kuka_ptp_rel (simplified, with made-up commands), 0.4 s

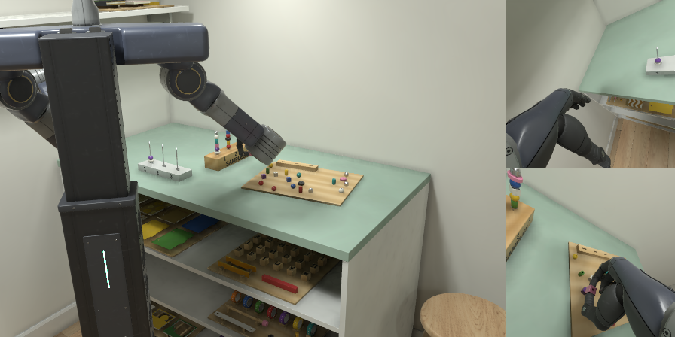R joints 77 47 -87 97 8 -91 80, 452 -438 93, 1 -3 -100, 39 -92 4, 3, tips 18 33 106, 18 59 108, 7 44 65, -10 42 58, -22 41 52. L joints -44 41 52 112 -24 -98 -24, 495 182 218, 0 0 -100, -100 0 0, 96, tips 15 12 123, 21 -106 124, 4 -106 125, -13 -107 122, -28 -104 102. Torso joints 633. Base. Camera -1185 -183 683, 92 -15 -36, -17 -99 -2

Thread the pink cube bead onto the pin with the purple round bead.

R: PTP_REL {A1 -12.26, A2 2.76, A3 1.59, A4 0.84, A5 3.57, A6 0.89, A7 -3.81}
R: GRIP(0.0)
L: PTP_REL {A1 0.04, A2 0.16, A3 -0.12, A4 0.07, A5 -0.14, A6 -0.17, A7 -0.04}
SET_torso({t1 -1.0})
